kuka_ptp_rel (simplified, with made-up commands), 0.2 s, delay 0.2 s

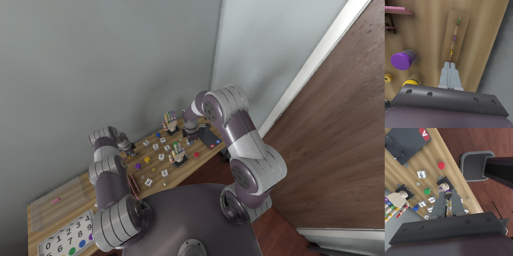R joints -20 16 34 95 1 36 -78, 409 -62 296, -1 0 -100, -99 -12 1, 16. L joints 21 87 -5 68 -1 30 -88, 514 368 47, 0 1 -100, 92 39 0, 1. Torso joints 850. Base. Camera 17 -11 939, 60 -9 -79, -15 -99 0

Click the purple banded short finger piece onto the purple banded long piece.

R: PTP_REL {A1 -1.64, A2 5.71, A3 -0.79, A4 -4.94, A5 -0.11, A6 0.13, A7 -5.18}
R: GRIP(0.4)
L: PTP_REL {A1 0.01, A2 -0.08, A3 0.03, A4 0.12, A5 0.01, A6 -0.09, A7 -0.02}
L: GRIP(0.0)
